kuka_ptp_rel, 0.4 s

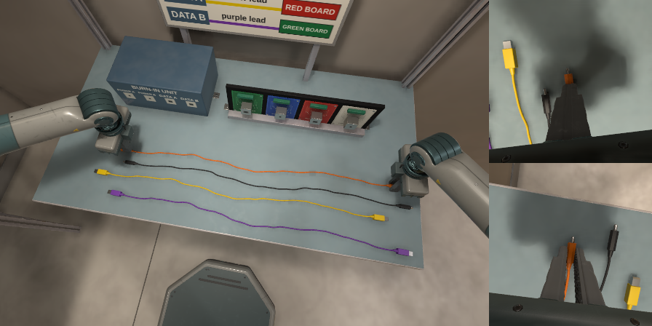R joints 95 58 -111 88 -98 79 -59, 628 -506 15, 0 -21 -98, -100 -3 0, 12. L joints 88 49 -98 102 -100 90 -34, 601 345 27, -1 21 -98, 100 3 0, 0. Torso joints 690. Base. Camera 364 -97 769, 32 7 -94, 18 -98 -2

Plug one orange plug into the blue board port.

R: PTP_REL {A1 0.17, A2 0.15, A3 0.04, A4 0.30, A5 0.00, A6 0.20, A7 0.11}
R: GRIP(0.0)
L: GRIP(0.4)
